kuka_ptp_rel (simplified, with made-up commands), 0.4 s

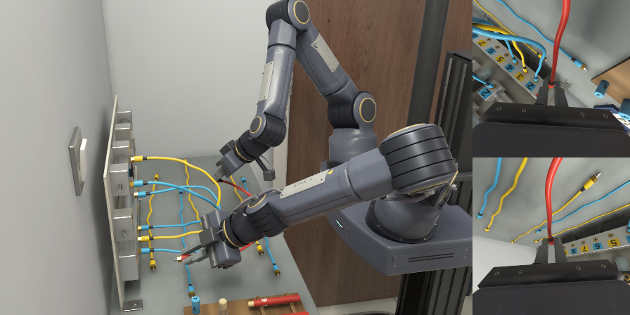R joints -26 42 10 113 99 -65 -48, 472 -97 130, 51 -44 -74, 64 77 -2, 11. L joints 45 46 44 112 -145 13 132, 573 188 93, 69 -37 -62, -10 80 -59, 11. Torso joints 504. Base. Camera 617 1055 727, -15 -89 -42, -99 17 0

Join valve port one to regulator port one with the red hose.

R: PTP_REL {A1 -0.37, A2 0.94, A3 1.31, A4 -1.50, A5 -0.99, A6 2.06, A7 -3.55}
R: GRIP(0.0)
L: PTP_REL {A1 1.17, A2 10.66, A3 3.41, A4 -10.70, A5 7.03, A6 -5.90, A7 -14.64}
L: GRIP(0.0)
